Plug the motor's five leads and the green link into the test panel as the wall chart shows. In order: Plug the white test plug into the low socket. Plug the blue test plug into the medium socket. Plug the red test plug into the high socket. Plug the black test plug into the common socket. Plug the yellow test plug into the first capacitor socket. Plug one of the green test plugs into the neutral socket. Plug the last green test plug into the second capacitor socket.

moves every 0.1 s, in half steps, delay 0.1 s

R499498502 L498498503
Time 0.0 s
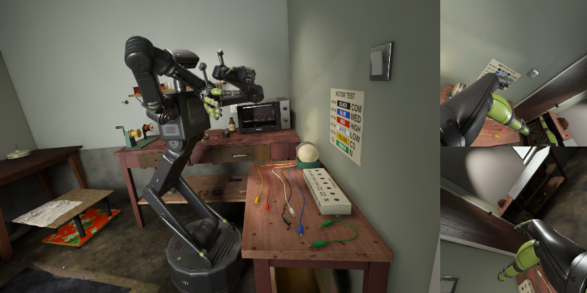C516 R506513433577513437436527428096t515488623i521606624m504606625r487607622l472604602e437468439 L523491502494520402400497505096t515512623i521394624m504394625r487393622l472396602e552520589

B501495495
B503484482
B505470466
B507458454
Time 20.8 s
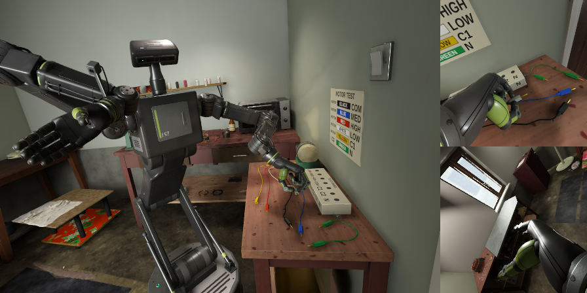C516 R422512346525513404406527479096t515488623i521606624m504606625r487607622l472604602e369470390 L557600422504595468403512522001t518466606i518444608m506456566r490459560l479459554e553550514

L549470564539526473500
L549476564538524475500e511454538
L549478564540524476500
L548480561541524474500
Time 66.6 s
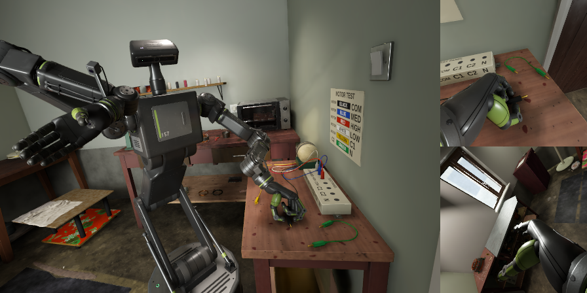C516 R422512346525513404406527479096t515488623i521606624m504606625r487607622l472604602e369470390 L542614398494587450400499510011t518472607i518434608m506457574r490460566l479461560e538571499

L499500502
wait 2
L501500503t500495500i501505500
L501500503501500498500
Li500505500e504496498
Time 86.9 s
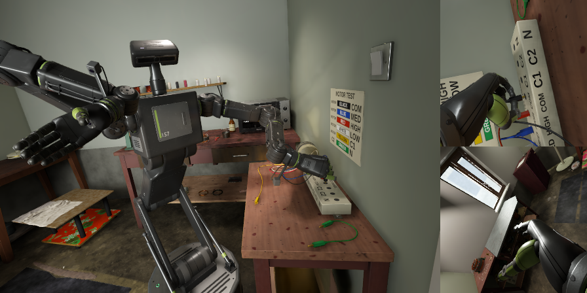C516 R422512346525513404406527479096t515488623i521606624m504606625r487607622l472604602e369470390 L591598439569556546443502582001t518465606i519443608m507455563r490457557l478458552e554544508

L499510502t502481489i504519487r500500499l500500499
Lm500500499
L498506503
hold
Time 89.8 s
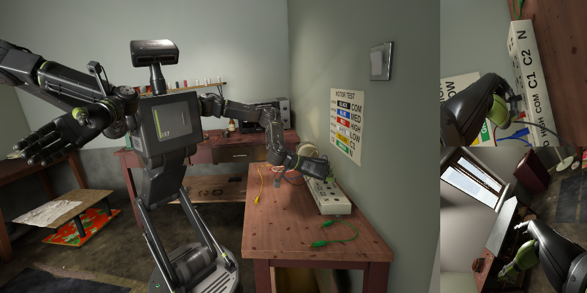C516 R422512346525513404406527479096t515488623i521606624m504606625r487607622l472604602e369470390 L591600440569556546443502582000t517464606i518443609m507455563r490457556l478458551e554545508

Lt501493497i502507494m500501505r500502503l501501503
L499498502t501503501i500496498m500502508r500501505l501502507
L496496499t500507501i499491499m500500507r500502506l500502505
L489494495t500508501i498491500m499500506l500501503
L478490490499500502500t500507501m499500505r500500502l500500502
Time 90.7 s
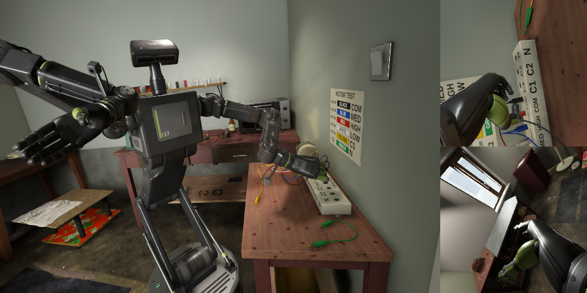C516 R422512346525513404406527479096t515488623i521606624m504606625r487607622l472604602e369470390 L580597436565562544441505581012t518472606i518434608m506457574r490459564l478461559e554546506

L413486505459484533500l501500501
L420494509458484534500
L427498512458484534500
L431498514458482534500
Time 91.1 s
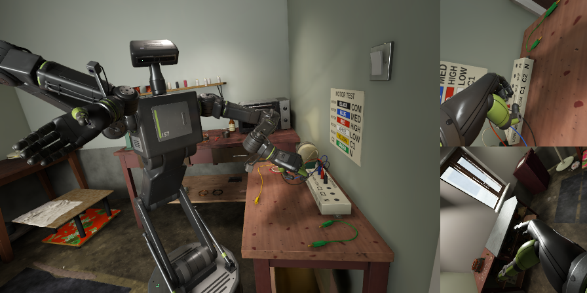C516 R422512346525513404406527479096t515488623i521606624m504606625r487607622l472604602e369470390 L560596436542587527430512571011t518472606i517434608m506457574r490459566l479461560e553548510

L432500515460484536500e496512538
L432502515458484534500e496510543
L437504516459484533500
L438506514458484534500
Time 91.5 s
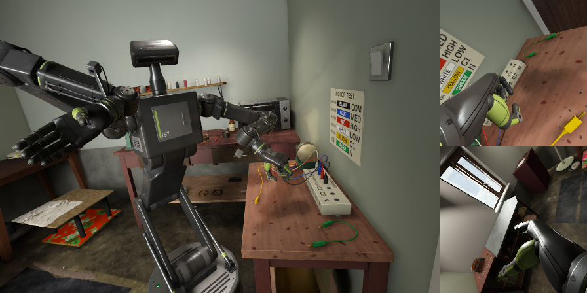C516 R422512346525513404406527479096t515488623i521606624m504606625r487607622l472604602e369470390 L544597438516599501419512557011t518472606i517434608m506457574r490459566l479461560e552551519

L443510510458484534500
L448514506459484533500
L455518503462484532500
L459522504465486527500
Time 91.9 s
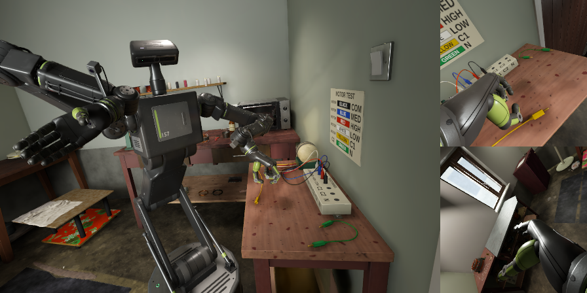C516 R422512346525513404406527479096t515488623i521606624m504606625r487607622l472604602e369470390 L531599439493596471410506543011t518472606i517434608m506457574r490459566l479461560e549555530

L464526507471490522500
L469528511480494516500
L480524513490496508500e492504516
L489516509e497502505
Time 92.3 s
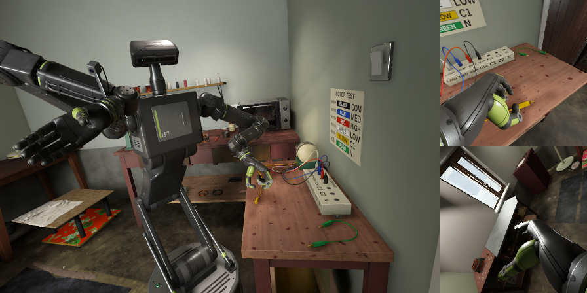C516 R422512346525513404406527479096t515488623i521606624m504606625r487607622l472604602e369470390 L524605440481587454407500536011t518472606i517434608m506457574r490459566l479461560e545559538

L495508504
hold
hold
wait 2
L499504494
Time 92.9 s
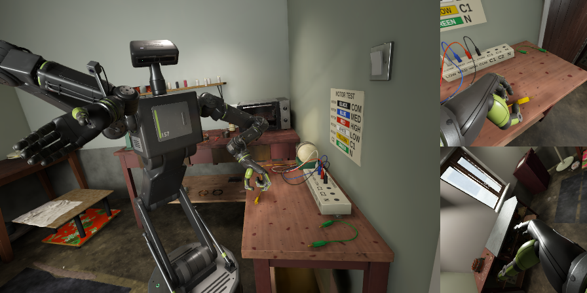C516 R422512346525513404406527479096t515488623i521606624m504606625r487607622l472604602e369470390 L523607440482587453407500536011t518472606i517434608m506457574r490459566l479461560e545560539

L497510486
L496518478500502500500
L495524475500504500500
L495526482
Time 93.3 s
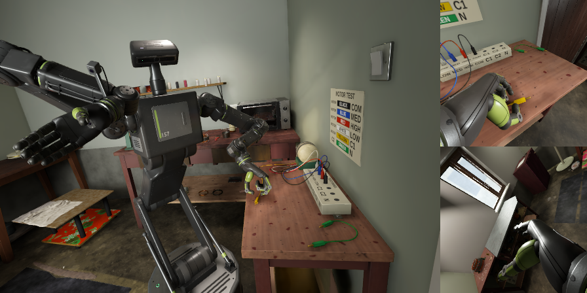C516 R422512346525513404406527479096t515488623i521606624m504606625r487607622l472604602e369470390 L522610437481587454407500537011t518472606i517434608m506457574r490459566l479461560e544562536

L497524491
L499518497
L499510502
L499504502
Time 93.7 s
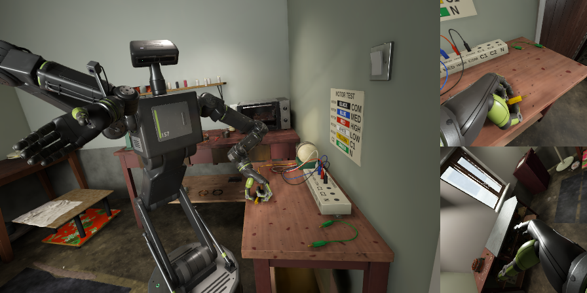C516 R422512346525513404406527479096t515488623i521606624m504606625r487607622l472604602e369470390 L522615434481586454407500538011t518472606i517434608m506457574r490459566l479461560e542566534

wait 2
Lt500495500i501505500
L499500502
Li500505500
Li500505500
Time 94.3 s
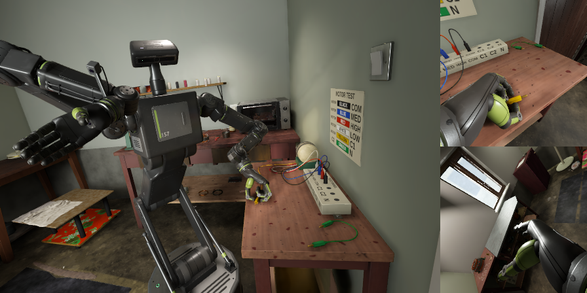C516 R422512346525513404406527479096t515488623i521606624m504606625r487607622l472604602e369470390 L522615435481586454407500538007t518469606i518437608m506457574r490459566l479461560e542566534

Li500505500
L501500503t499503500i500505500
Lt499502500i500501500
Lt500498499i500501499m500499499l500500499
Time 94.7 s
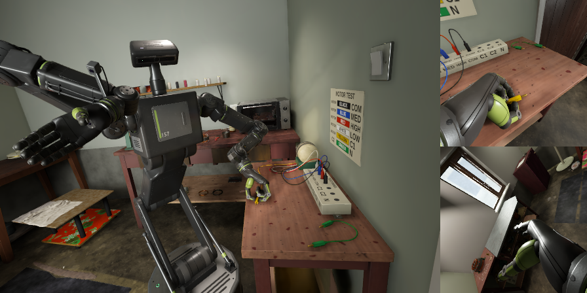C516 R422512346525513404406527479096t515488623i521606624m504606625r487607622l472604602e369470390 L522615435481587454407500538003t518467606i518442608m506457574r490459566l479461560e542566534

Lt501495498i501503497m500500497r500500497l500500497
Lt500495498i501505497
Lt500495499i501506498m500500497r500500497
Lt499497499i500504499m500500497r500500497l501499498
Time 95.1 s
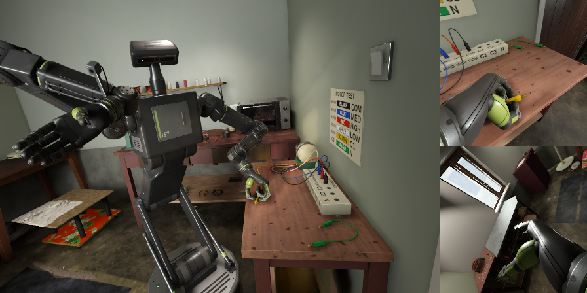C516 R422512346525513404406527479096t515488623i521606624m504606625r487607622l472604602e369470390 L522615435481587454407500538002t518466605i519443607m506457572r490459564l479461557e542566534

L499496502t499499500i500502500m500500497l501499498
L502488501t500498499m500500497r500500497l500500498
L504474501t500499499m500500497r500499498l500500498
L518454498506504494500t500498499i500503499m500499498
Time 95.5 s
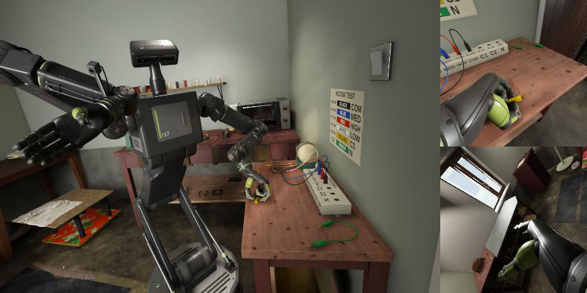C516 R422512346525513404406527479096t515488623i521606624m504606625r487607622l472604602e369470390 L522614435481587454407500538001t518466606i518443608m506457568r490459561l479460555e543565534

L537438495513508487500e529460486
L557436494523512479500e534450474
L569444493532516471500e532452466
L575454492538520465500e529456464
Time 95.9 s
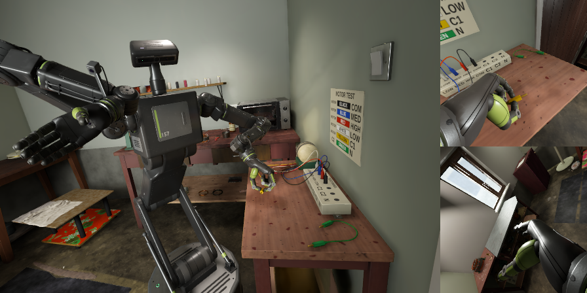C516 R422512346525513404406527479096t515488623i521606624m504606625r487607622l472604602e369470390 L530603434487592463410504543001t518466606i518443608m506456566r491459559l479460554e548558531

L577462493539520466500
L578470492538520465500i501503498m500500501
L578476492539520463500
L577478493539520463500t500497499i501504498
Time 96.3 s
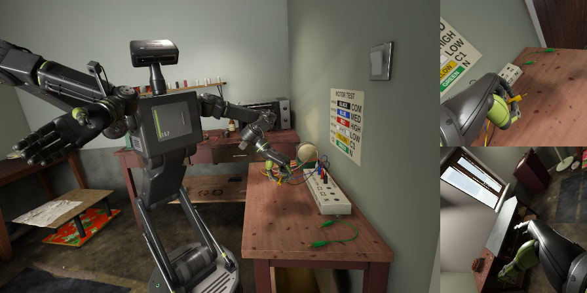C516 R422512346525513404406527479096t515488623i521606624m504606625r487607622l472604602e369470390 L548595433508599491419512558001t518466606i518443608m506456566r491459559l479460554e553549523

L575480492538520465500t500496499m500500499r499499499l500499499
L575486492538520465500t500496498i500505498m500500497r499499498
L574490494538520465500t500495498l500499498
L574492494536520464500i501506497r500499498e504480472
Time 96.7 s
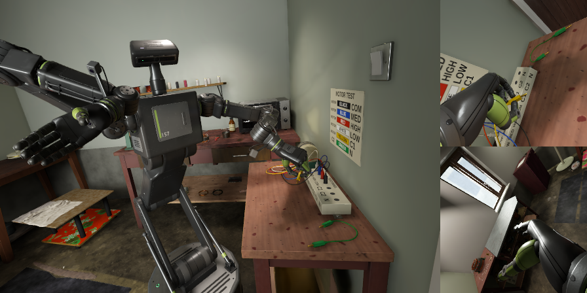C516 R422512346525513404406527479096t515488623i521606624m504606625r487607622l472604602e369470390 L566592432535592516433512573001t518466606i519444608m506456566r490458558l478459553e555545516

L570494492536520464500m500499498r500499498e504480472
L565500493535520466500
L555504493532518471500l500500499
L543508497525514476500
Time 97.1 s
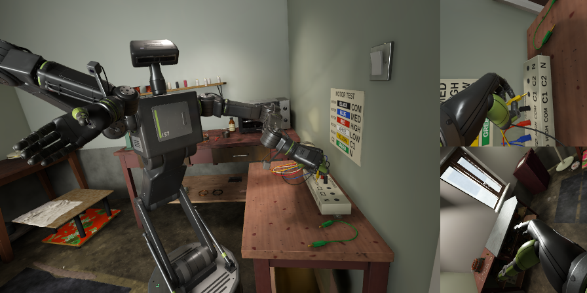C516 R422512346525513404406527479096t515488623i521606624m504606625r487607622l472604602e369470390 L583591431560573532448506585001t518466606i519444608m506455563r490457556l478459552e555541510

L531512497518510481500i501505497
L520516499509506489500t500497498i500503498
L512514501t500498499m500501502r500501502l501500502
L504508501m500501503l501501502
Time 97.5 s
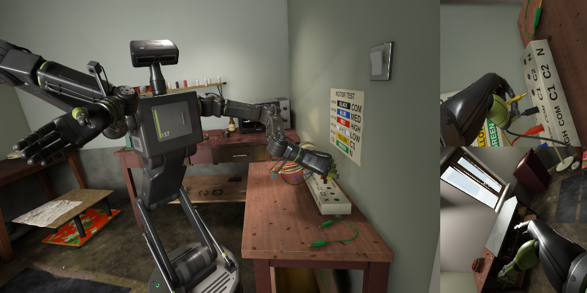C516 R422512346525513404406527479096t515488623i521606624m504606625r487607622l472604602e369470390 L591593430572559536455500589001t518466606i518444608m506455563r490457556l478459551e555542507

Lm500501503r500501503l501501502
Lm500500502l500501502
hold
hold
L502502504
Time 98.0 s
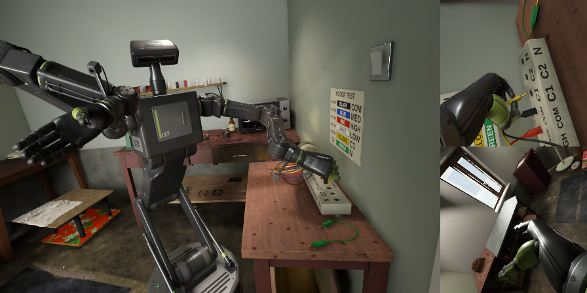C516 R422512346525513404406527479096t515488623i521606624m504606625r487607622l472604602e369470390 L591594430573559536455500590001t518466606i519444608m506456566r490458559l478460554e555543507

L507506504
L507508504
L503508502
L501506503
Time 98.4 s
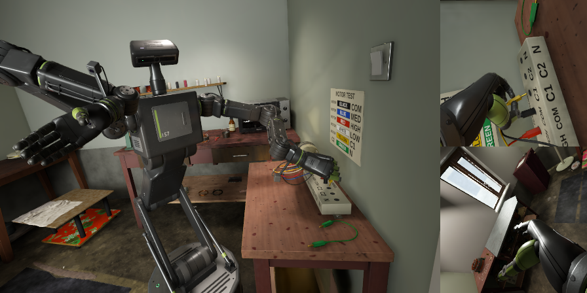C516 R422512346525513404406527479096t515488623i521606624m504606625r487607622l472604602e369470390 L593596430572559536455500589001t518466606i518444608m506456566r490458559l478460554e555543507

L499506502
L499506502
L499506502
Lt501497498i501503498m500500501
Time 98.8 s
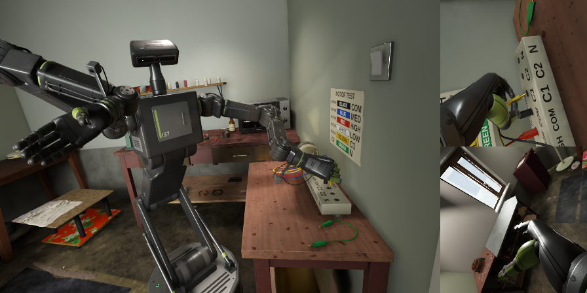C516 R422512346525513404406527479096t515488623i521606624m504606625r487607622l472604602e369470390 L593597430572559536455500589001t517466606i518444608m506456566r490458559l478460554e554544507

Lt501496498i501504498m501500500l501499499
Lm500500499r500500498
Lt501495498i501505498m500499498r500499498l500499498
Lt501494497i501506497m500499498r500499498
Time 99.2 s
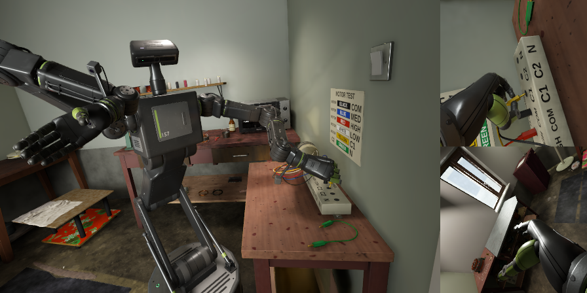C516 R422512346525513404406527479096t515488623i521606624m504606625r487607622l472604602e369470390 L593598431572559536455500589001t517466606i519443608m507456566r490458559l479459553e554544507

L497494501m500499498r500499498l500499498
L497490501m500500498
L497490501t501495498i501505498
L496494502t500497499i500503499
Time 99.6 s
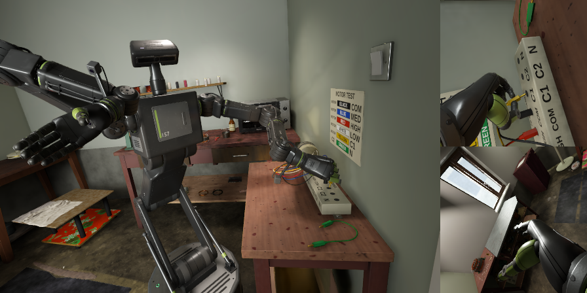C516 R422512346525513404406527479096t515488623i521606624m504606625r487607622l472604602e369470390 L593597430572559536455500590001t518466606i519444608m506455563r490457556l478458551e554544507

L496498502t501498499i500502499m500500502r500501501l501501501
L496502502m500501503r500501502l501501502
L497506501m500501503r500501503
L499506502l500501502
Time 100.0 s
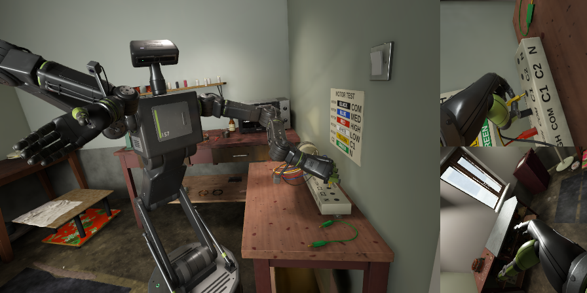C516 R422512346525513404406527479096t515488623i521606624m504606625r487607622l472604602e369470390 L592597430572559536455500589001t518466606i518444608m506456565r490458558l479459552e554544507

hold
hold
hold
L500500500
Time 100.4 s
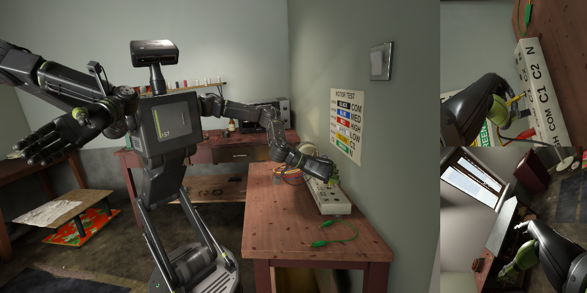C516 R422512346525513404406527479096t515488623i521606624m504606625r487607622l472604602e369470390 L592598430572559536455500589001t518466606i518444608m506456566r490458559l478460554e554544507

L500502500
L499502502
hold
hold
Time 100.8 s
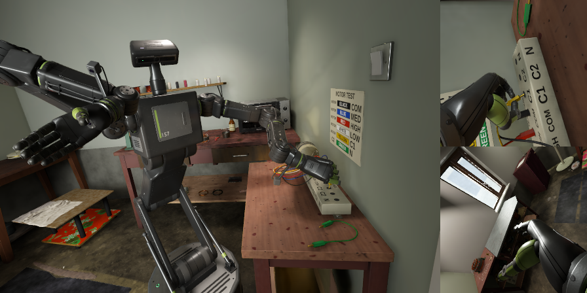C516 R422512346525513404406527479096t515488623i521606624m504606625r487607622l472604602e369470390 L592599430573559536455500589001t518466606i518444608m506456566r490458559l478460554e554545507

L494498498
L491496496
L488496497
L488496497
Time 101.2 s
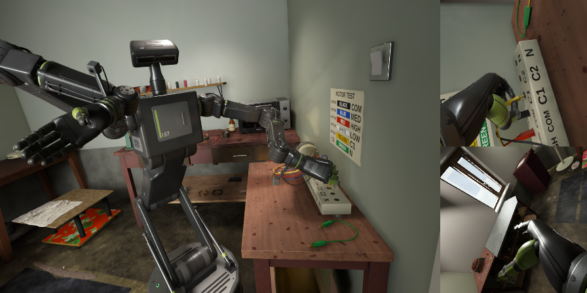C516 R422512346525513404406527479096t515488623i521606624m504606625r487607622l472604602e369470390 L591599430572559536455500589001t518466606i518443608m506456566r490458559l478460554e554545506

L488498497
L489498495
hold
L497498501
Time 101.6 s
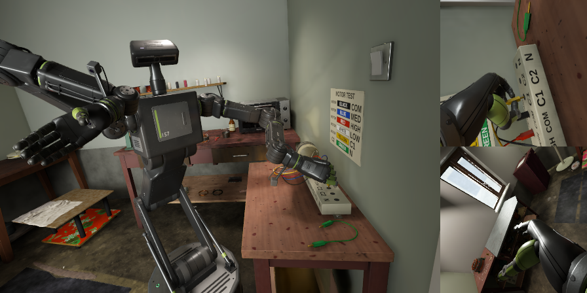C516 R422512346525513404406527479096t515488623i521606624m504606625r487607622l472604602e369470390 L589598429573559536455500590001t518466606i518443609m506456566r490458559l478460554e554545505

hold
hold
L499502502t499495498i501506497m500500501
L498506499t500492497i502508495r500500499
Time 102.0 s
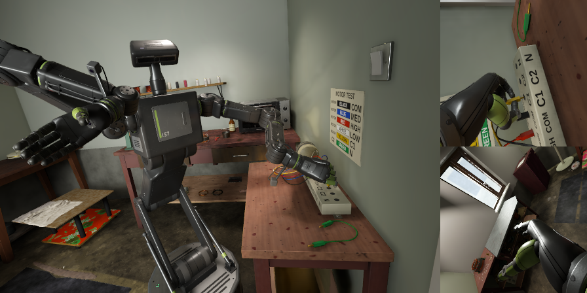C516 R422512346525513404406527479096t515488623i521606624m504606625r487607622l472604602e369470390 L589598429573559536455500589001t518466606i518443609m506456566r490458559l478460554e554545505

L498510499t500491496i502509494m500499499r500499498l500499499e500496493
L499512502i502510494m500499498l500499498e499500494
L501510503t502488494i502512493m500500497r500499498
L499506502t503486493i503514492m500500498l500499498
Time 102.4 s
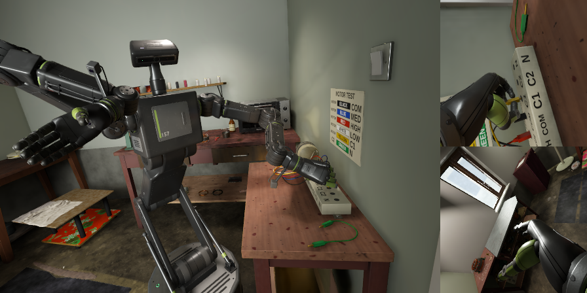C516 R422512346525513404406527479096t515488623i521606624m504606625r487607622l472604602e369470390 L589601428573559536455500589002t517466606i518443608m506455565r490457558l478459552e553545504

L499504502t503485491i503515490r499500498
Lt503483490i504517488m500499499
Lt503481489i504518487
Lt503480488i504519486
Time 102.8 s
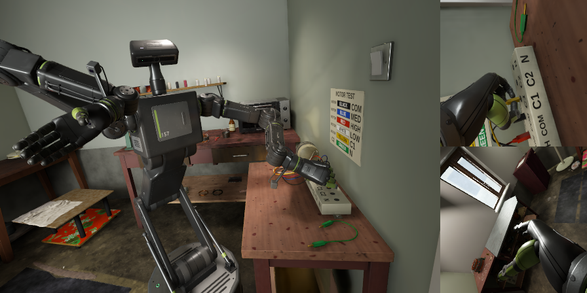C516 R422512346525513404406527479096t515488623i521606624m504606625r487607622l472604602e369470390 L589601428573559536455500589002t517466606i518443609m506455563r490457556l478458551e553546504

Lr500499500
L498506503
hold
L499510504
L499512504
L498514503
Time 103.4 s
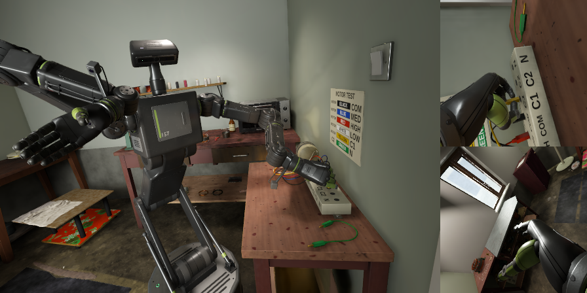C516 R422512346525513404406527479096t515488623i521606624m504606625r487607622l472604602e369470390 L589602429573559536455500589002t517465606i518443609m506455563r490457556l478458551e553546504

L498512503
L498514503
L497516505
Lt505481489
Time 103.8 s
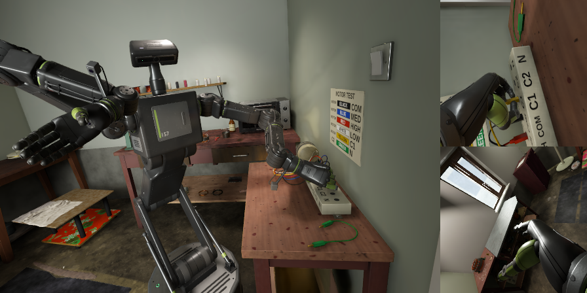C516 R422512346525513404406528479096t515488623i521606624m504606625r487607622l472604602e369470390 L589602429573558536455501589001t516465606i518442609m506455563r490457556l478458551e553547504

L498516503
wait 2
L498508503
L498504503
L498498503
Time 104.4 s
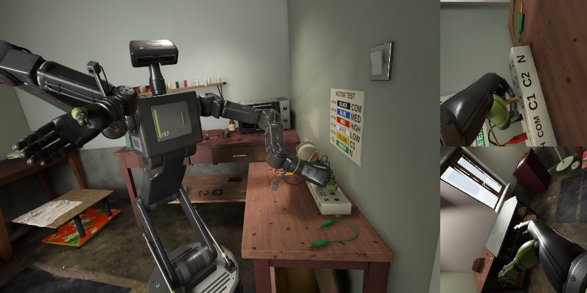C516 R422512346525513404406528479096t515488623i521606624m504606625r487607622l472604602e369470390 L589603429573559536455501589001t516465606i518442609m506455563r490457556l478458551e553547504

L498494503
L498492503
Lt505482490i505520484
L497492501t504486493i504517487m500500499
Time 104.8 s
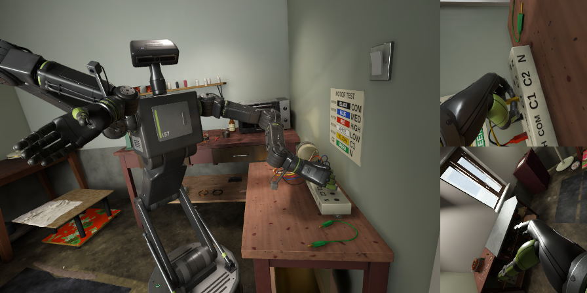C516 R423512346525513404406527479096t515488623i521606624m504606625r487607622l472604602e369470390 L589602429572559536455500590001t517464606i518442610m506455563r490457556l478458551e553546504

L497494501t502491496i503513490r500500499l500500499
Lt501491496
Lt501489495i503515489l501500500
Lt501491496i503512492l501500500
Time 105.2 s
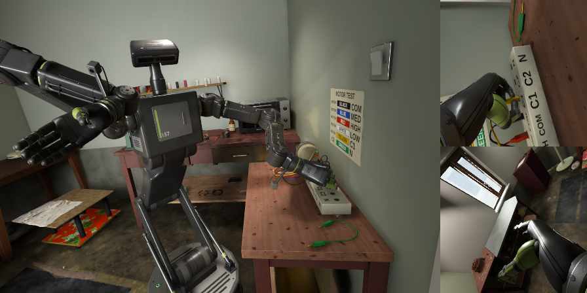C516 R422512346525513404406527479096t515488623i521606624m504606625r487607622l472604602e369470390 L589602429572559536455500589001t519465606i518443610m506455562r490457555l478458550e553546504

L499496502t500497499i500504498l500500501
Lt500501499i498499500
L498500503t500503500i496496501
L499498502t500505500i499494500
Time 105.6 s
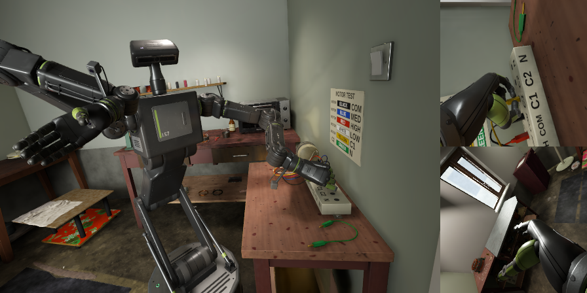C516 R422512346525513404406527479096t515488623i521606624m504606625r487607622l472604602e369470390 L589602429572559536455500590001t519465607i520443609m506455562r490457555l477458551e553546504

L492494497t499507500i498490499m500501505r500503503l501502503
L481488489499500502500t499504500i499494498m500502507r500502506l501501503
L466480475497500505500t499502500i499497499m500502508r500501504l501501504
L457476460494500513500m500500507r500501506l501502504e496492466
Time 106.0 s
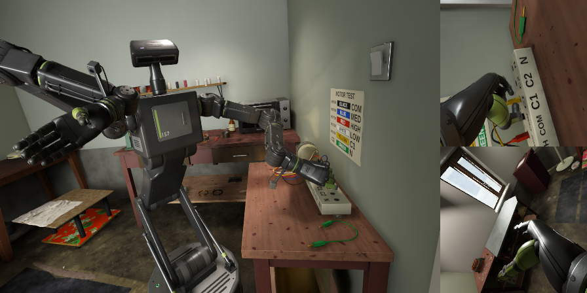C516 R422512346525513404406527479096t515488623i521606624m504606625r487607622l472604602e369470390 L587601428572559536455500589011t519471606i518434608m506456566r490459558l478460553e553546503

L457476445490502527500t499500500e498486467
L465478441483504539500i500501500m500499503r500501505l501501503
L477484441479504546500m500500502r500500502
L485488447478504548500r500500502l500500502
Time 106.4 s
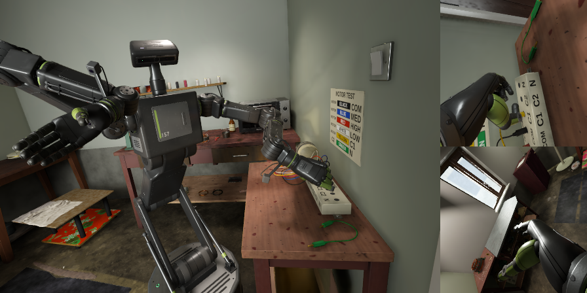C516 R422512346525513404406527479096t515488623i521606624m504606625r487607622l472604602e369470390 L578597416560574530456499590011t518471606i517434608m506456573r490460564l479461557e552544497

L492492451478506548500
L495496453478506548500
L497502455479504546500
L495506456479504546500
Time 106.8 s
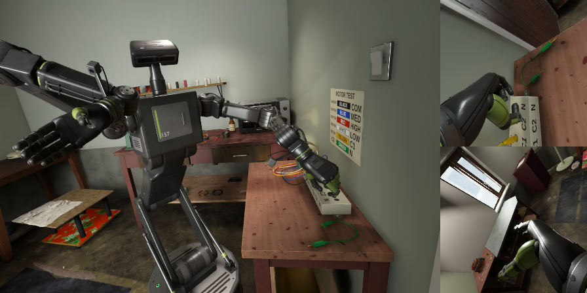C516 R422512346525513404406527479096t515488623i521606624m504606625r487607622l472604602e369470390 L575596404531594515460498592011t517471606i517434608m506457574r490460566l478461559e552544495

L495512461480504544500
L496518466481504540500e489512481
L495526475485504531500e487514480
L495528482488502521500
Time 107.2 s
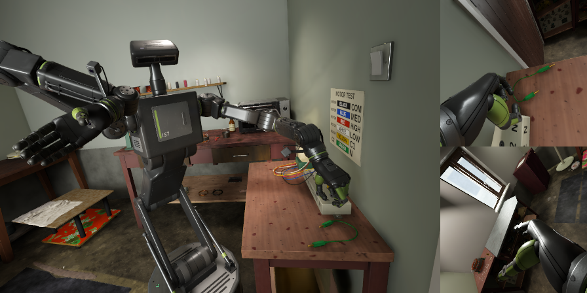C516 R422512346525513404406527479096t515488623i521606624m504606625r487607622l472604602e369470390 L573599394499600501463499593011t517471606i517434608m506457574r490460566l478461559e550546491

L496524492494500513500
L497518498
L499508502
hold
